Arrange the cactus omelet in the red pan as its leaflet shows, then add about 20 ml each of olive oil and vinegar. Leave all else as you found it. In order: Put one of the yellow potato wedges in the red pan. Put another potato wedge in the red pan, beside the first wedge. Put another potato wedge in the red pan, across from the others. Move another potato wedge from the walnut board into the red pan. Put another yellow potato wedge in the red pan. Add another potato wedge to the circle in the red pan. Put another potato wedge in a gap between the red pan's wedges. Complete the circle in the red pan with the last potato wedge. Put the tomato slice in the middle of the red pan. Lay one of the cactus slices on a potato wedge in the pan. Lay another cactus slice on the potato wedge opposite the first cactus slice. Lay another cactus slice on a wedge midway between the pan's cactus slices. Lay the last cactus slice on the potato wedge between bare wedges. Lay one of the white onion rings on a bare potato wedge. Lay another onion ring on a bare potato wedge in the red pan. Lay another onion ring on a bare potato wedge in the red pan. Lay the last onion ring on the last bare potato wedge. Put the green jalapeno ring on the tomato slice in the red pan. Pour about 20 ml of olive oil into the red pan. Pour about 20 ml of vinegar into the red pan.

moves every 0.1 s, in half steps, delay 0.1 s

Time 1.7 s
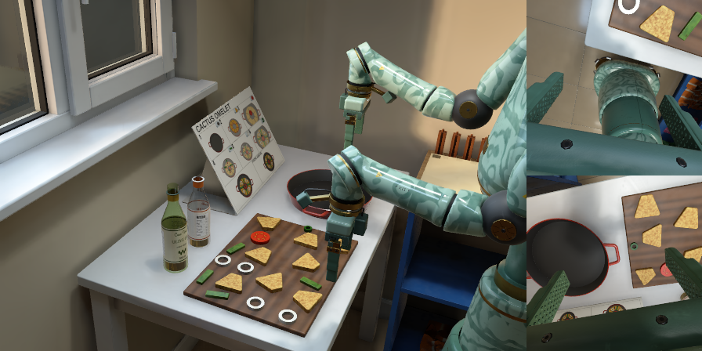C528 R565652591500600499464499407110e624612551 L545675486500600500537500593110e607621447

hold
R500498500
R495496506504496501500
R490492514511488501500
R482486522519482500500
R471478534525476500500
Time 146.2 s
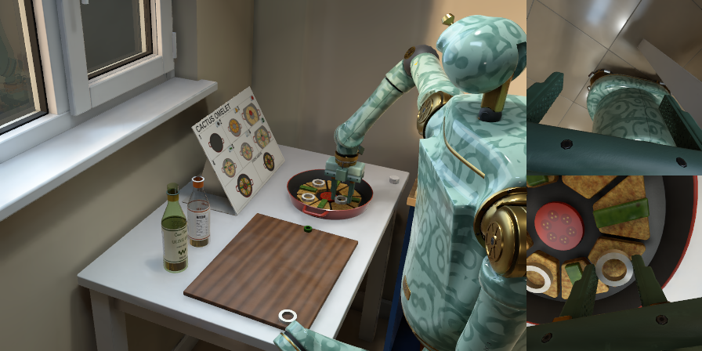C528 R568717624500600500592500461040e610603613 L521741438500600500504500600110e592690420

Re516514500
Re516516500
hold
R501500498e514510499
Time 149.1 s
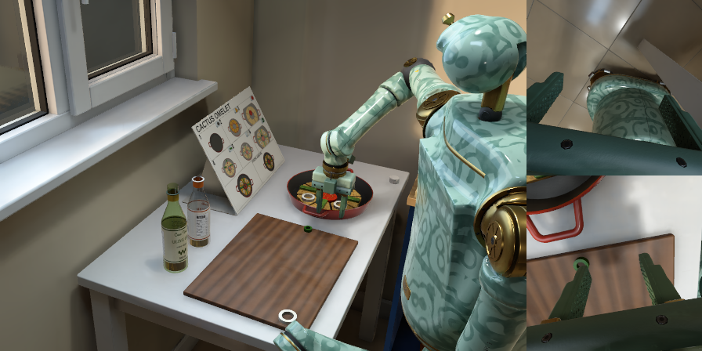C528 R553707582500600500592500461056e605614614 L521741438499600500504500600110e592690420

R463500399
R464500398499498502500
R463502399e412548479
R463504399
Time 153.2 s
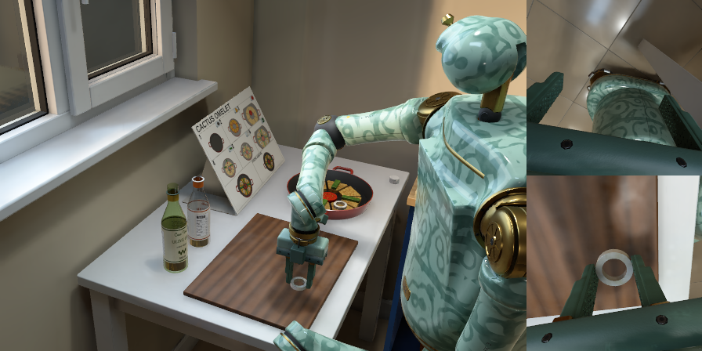C528 R532711522500600500593500464039e555641590 L521741438499600500504500600110e592690420

R539494602
R540494601
R540494601
R538496599500502500500
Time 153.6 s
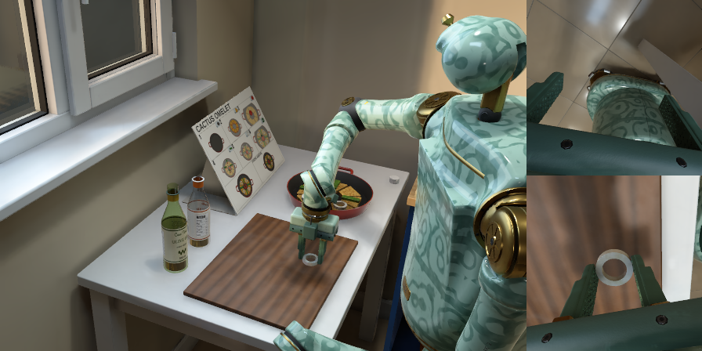C528 R541710545500600500593500463039e574633605 L521741438499600500504500600110e592690420

R537496601
R540498601
R540498601501500498500
R539498602
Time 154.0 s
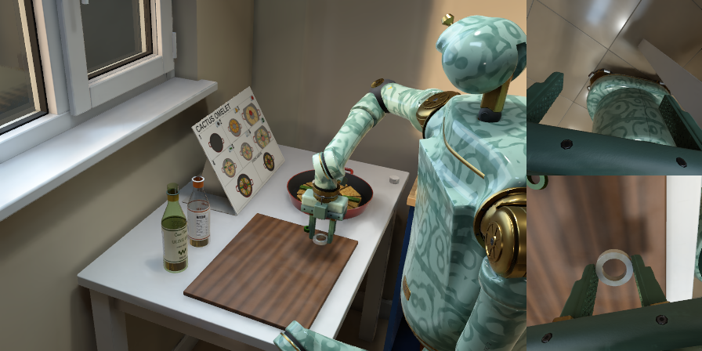C528 R549710567500600500593500463039e595622613 L521741438499600500504500600110e592690420

R539498602
R540500601500502500500
R538500599
R540500601
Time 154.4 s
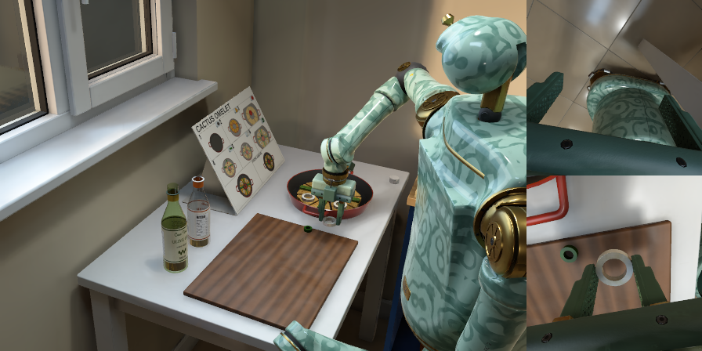C528 R556710587500600499592500462039e610611614 L521741438499600500504500600110e592690420

R538500599
R538502599e538482493
R539502602
R539504602
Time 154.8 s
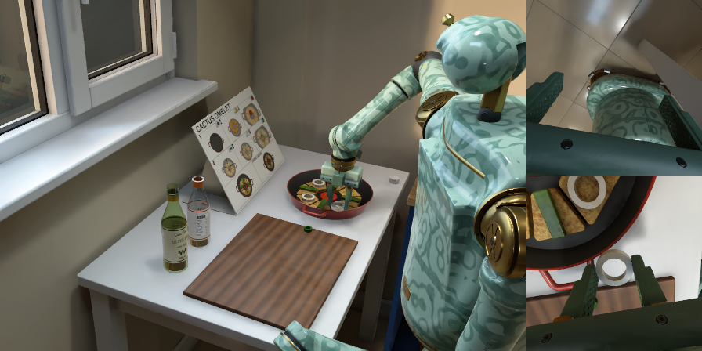C528 R564710609500600499592500462039e619605613 L521741438499600500504500600110e592690420

R538506599501502498500
R540506601
R538508599
R536512590
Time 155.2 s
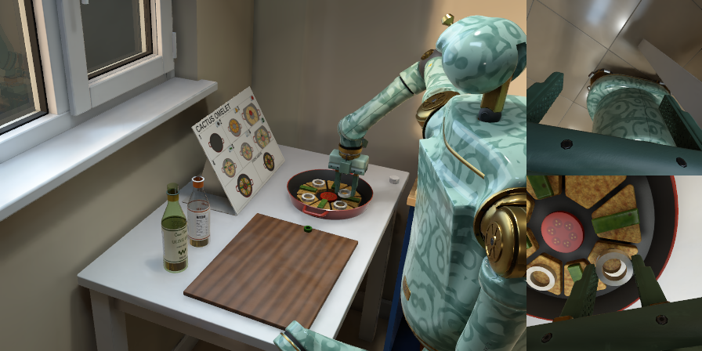C528 R573712631501600499592499461039e620605612 L521741438499600500504500600110e592690420

R530514579
R521516558
R514518539
R508512518
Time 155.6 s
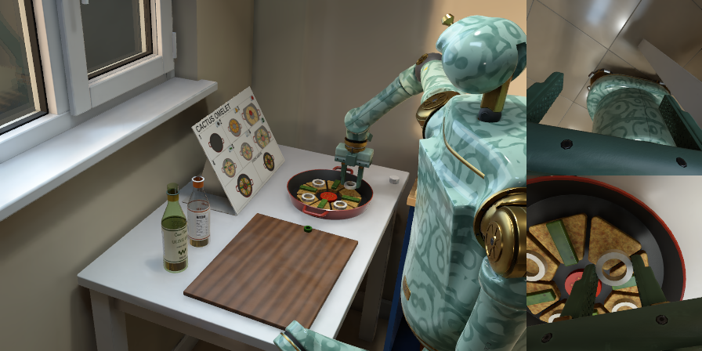C528 R579716647500600499592499461039e616609613 L521741438499600500504500600110e592690420

R503504505
hold
hold
R497500497502502501500
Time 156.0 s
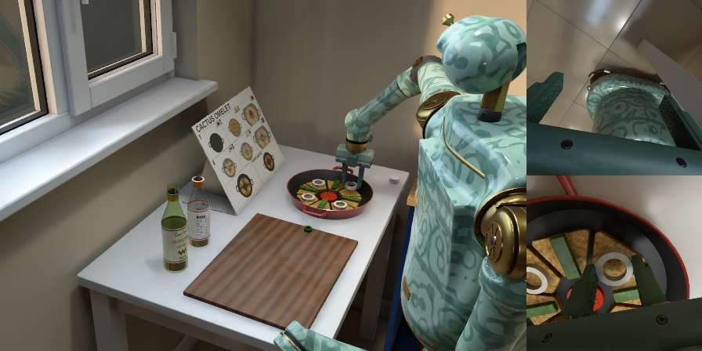C528 R579717648500600500592500461039e616609613 L521741438499600500504500600110e592690420

R493504496
R495512496
R498520499
R500520500
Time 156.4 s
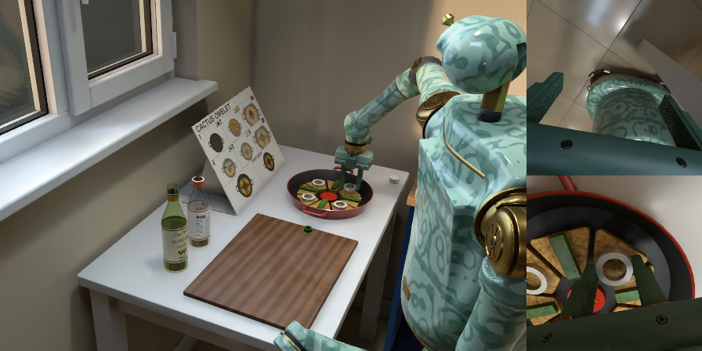C528 R578719648500600500592500460039e614611614 L521741438499600500504500600110e592690420

R502514501500500500511
R500506500
hold
hold
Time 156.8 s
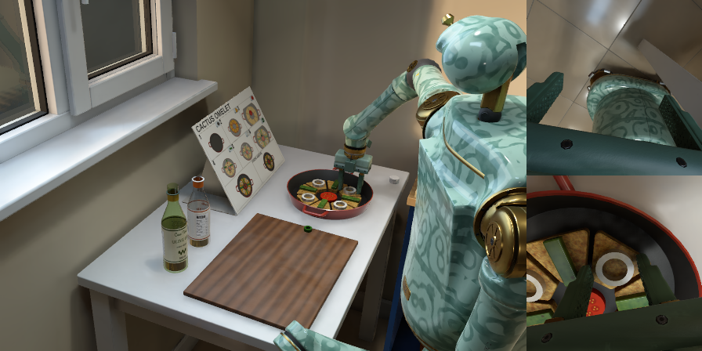C528 R578721648500600500592500460050e613612614 L521741438499600500504500600110e592690420

R501496498
R501480498
R498464496
R487460481
R475464462500500500488e525484495
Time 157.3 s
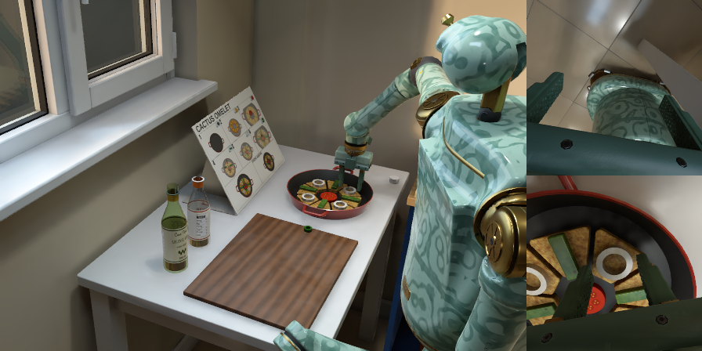C528 R577715646500600500592500460050e616608613 L522741438499600500504500600110e592690420

R463470442
R452478427499498502500
R447484420
R447488420
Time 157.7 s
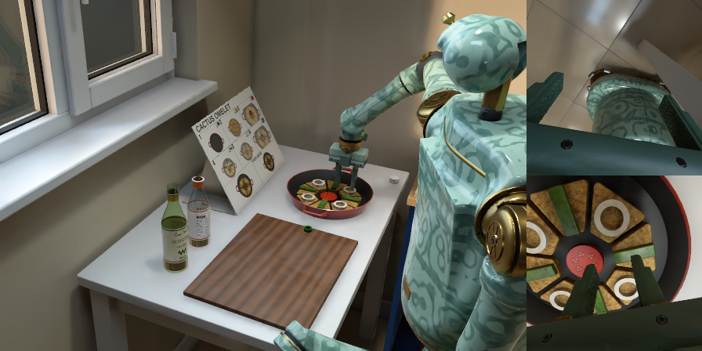C528 R569710634499600500592501461038e619606613 L521741438499600500504500600110e592690420

R449492419
R449496419498498499500
R447498420
R447502420
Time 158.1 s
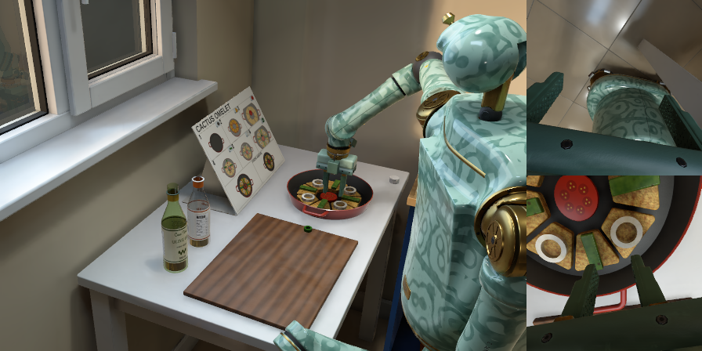C528 R556709614500600500592500462038e613608614 L521741438499600500504500600110e592690420

R446504419
R449508421500498500500
R454514425
R460518436
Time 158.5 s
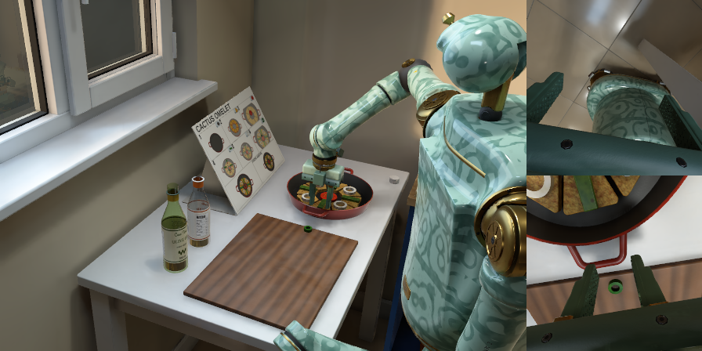C528 R546710598500600500593500463038e603615614 L521741438499600500504500600110e592690420

R471522457
R483522474
R493514486
R498504496
